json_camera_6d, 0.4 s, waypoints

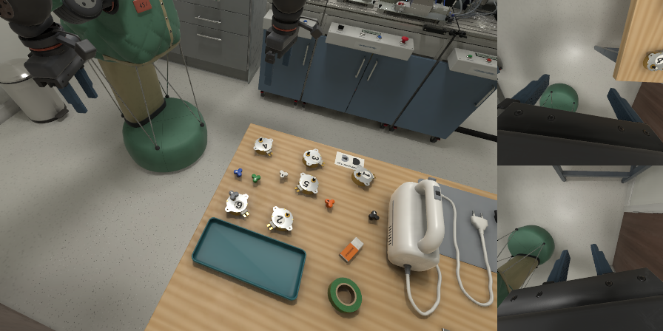R -365 -146 560, -1 59 81, -9 81 -59, 40. L 87 -286 756, -5 59 81, -50 69 -53, 110. Camera 560, 5 -59 -81
{"right": {"position": [-0.365, -0.146, 0.560], "rotation": [0.996, 0.080, -0.049, -0.093, 0.805, -0.586], "gripper": 0.040}, "left": {"position": [0.087, -0.286, 0.756], "rotation": [0.862, 0.433, -0.261, -0.504, 0.685, -0.526], "gripper": 0.110}}

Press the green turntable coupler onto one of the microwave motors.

{"right": {"position": [-0.304, -0.126, 0.566], "rotation": [0.980, -0.177, 0.089, 0.196, 0.797, -0.571], "gripper": 0.040}, "left": {"position": [0.087, -0.288, 0.756], "rotation": [0.863, 0.431, -0.263, -0.503, 0.684, -0.529], "gripper": 0.110}}
